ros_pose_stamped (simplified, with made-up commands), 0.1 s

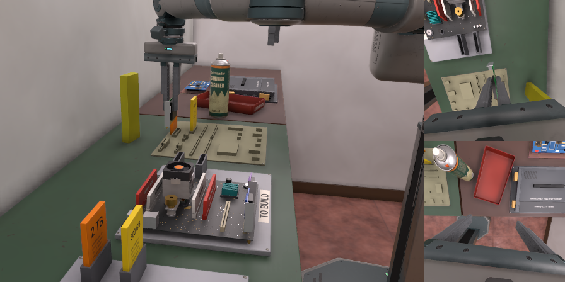R 475 -297 271, 0 0 -100, 0 -100 0, 128. L 648 363 143, 0 0 -100, 99 13 0, 12. Base. Camera 266 1342 411, 25 -91 -33, -96 -27 3
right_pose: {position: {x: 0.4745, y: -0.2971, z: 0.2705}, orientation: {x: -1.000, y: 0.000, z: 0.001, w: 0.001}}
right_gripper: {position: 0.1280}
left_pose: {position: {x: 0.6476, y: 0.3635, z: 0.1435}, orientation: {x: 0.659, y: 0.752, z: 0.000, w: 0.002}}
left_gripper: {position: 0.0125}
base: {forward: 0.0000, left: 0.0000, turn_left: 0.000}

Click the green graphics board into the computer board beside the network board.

right_pose: {position: {x: 0.4744, y: -0.2967, z: 0.2704}, orientation: {x: -1.000, y: 0.000, z: 0.002, w: 0.000}}
left_pose: {position: {x: 0.6052, y: 0.4206, z: 0.1526}, orientation: {x: 0.659, y: 0.752, z: -0.003, w: -0.001}}
left_gripper: {position: 0.0002}
base: {forward: -0.0001, left: 0.0000, turn_left: 0.000}
